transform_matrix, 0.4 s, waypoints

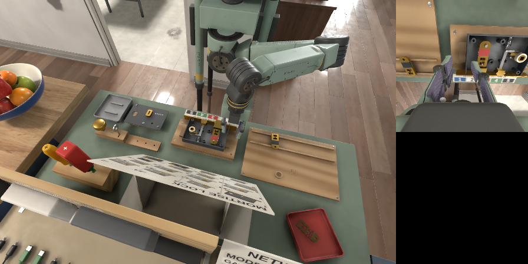R 521 99 84, 0 0 -100, 3 -100 0, 40. Base. Camera 931 109 687, -51 -17 -84, -28 96 -2
matrix: 1.000 0.026 0.002 0.521 0.026 -1.000 -0.002 0.099 0.002 0.002 -1.000 0.084; gripper: 0.040
base: 0.000 0.000 0.000

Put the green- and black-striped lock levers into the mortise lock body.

matrix: 0.995 0.098 0.001 0.483 0.098 -0.995 0.003 0.259 0.001 -0.002 -1.000 0.068
